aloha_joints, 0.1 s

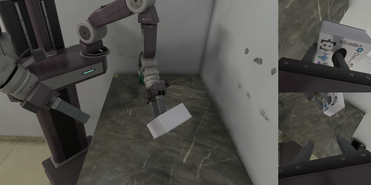R joints 12 21 117 54 52 34, 432 -94 273, 19 61 -77, 97 1 25, 70. L joints 21 54 125 129 55 -79, 516 181 128, 71 -41 -57, 58 -12 81, 44. Torso joints 669. Camera 847 -240 611, -62 57 -55, 68 74 0
[0.358, 0.938, 2.190, 2.253, 0.955, -1.372, 0.40, 0.205, 0.371, 2.044, 0.945, 0.903, 0.590, 0.64, 0.669]

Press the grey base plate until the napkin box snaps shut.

[0.341, 0.881, 2.161, 2.145, 0.788, -1.134, 0.27, 0.205, 0.371, 2.044, 0.945, 0.903, 0.590, 0.64, 0.669]
